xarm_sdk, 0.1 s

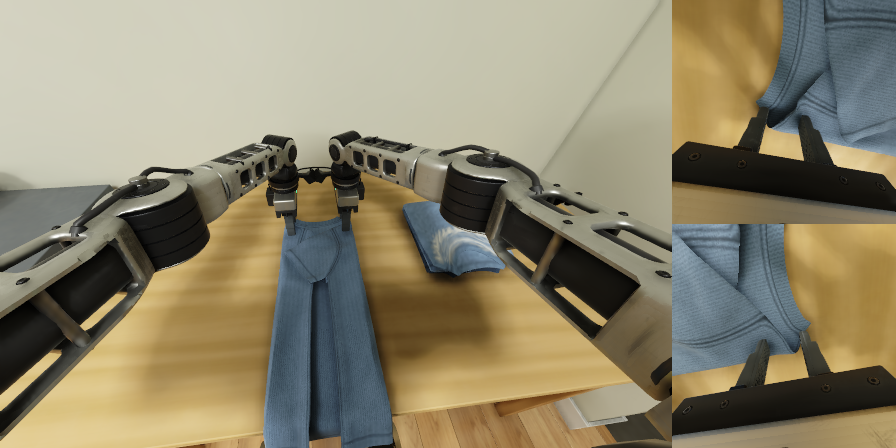R 587 -91 799, -2 0 -100, 100 -2 -2, 40. L 589 52 799, -3 0 -100, -100 1 3, 40. Base. Head -7 45. Camera 121 -10 1253, 71 -9 -70, -12 -99 0
right.set_servo_cartesian([586.9, -90.5, 799.3, -178.6, 0.2, 88.8])
right.set_gripper_position(308)
left.set_servo_cartesian([588.8, 52.2, 799.2, 178.2, 0.1, -90.6])
left.set_gripper_position(312)
base.move(0.0, 0.0, 0.0)
head.move(-7.0, 44.7)

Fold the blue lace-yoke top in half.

right.set_servo_cartesian([586.9, -90.5, 795.3, -178.7, 0.3, 88.8])
left.set_servo_cartesian([589.0, 53.2, 795.2, 178.2, 0.1, -90.6])
base.move(-0.2, 0.0, 0.0)
